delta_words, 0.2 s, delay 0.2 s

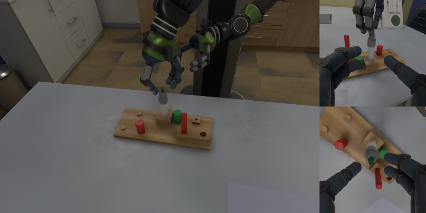R -19 361 439, 0 100 0, 84 0 54, 34, tips 0 -26 146, 12 25 146, -12 25 147. L 55 371 557, -56 16 -81, -82 0 57, 34, tips 0 26 145, 12 -25 147, -12 -25 147. Base. Camera 520, -6 71 70, 100 8 0

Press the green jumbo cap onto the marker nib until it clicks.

R right 36 down 17 near 7 ccw 16 close 1t500500499i500500500m500500499 L right 0 close 1t500500500i500500500m500500500 B500500500
